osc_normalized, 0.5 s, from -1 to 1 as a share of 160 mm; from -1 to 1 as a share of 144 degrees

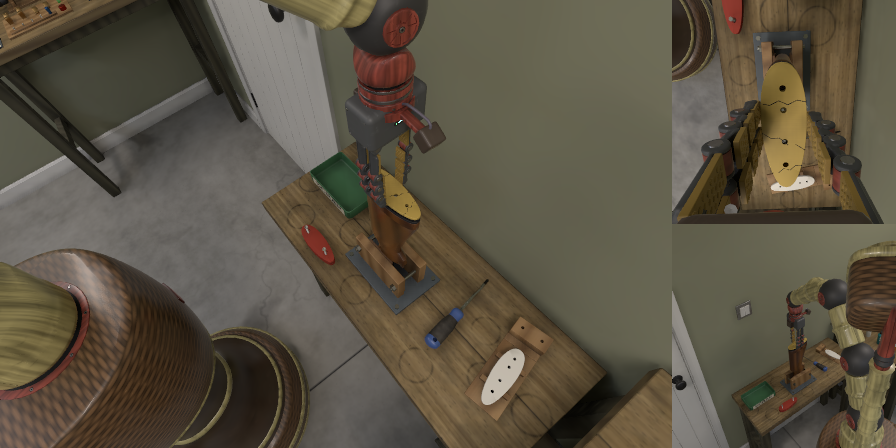R 556 -316 334, 0 0 -100, 96 -27 0, 41. Base. Camera 267 -522 813, 32 40 -86, 62 -78 -13

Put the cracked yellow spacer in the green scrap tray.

[-0.184, 0.372, 0.157, 0.000, 0.000, 0.000, 0.51, 0.000, 0.000, 0.000]
